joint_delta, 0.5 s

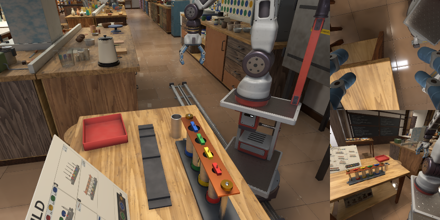R joints 87 -1 132 -1 49 148, 282 -343 221, -1 0 -100, -58 82 0, 90, tips 18 -55 147, 18 51 147, -18 51 147, -18 -51 147. Torso joints 445. Base. Camera 1343 219 572, -71 -51 -48, -57 82 -2

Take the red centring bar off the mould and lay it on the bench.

R248505496508501363465t500516500i500479500m500479500r500521500 B500500500
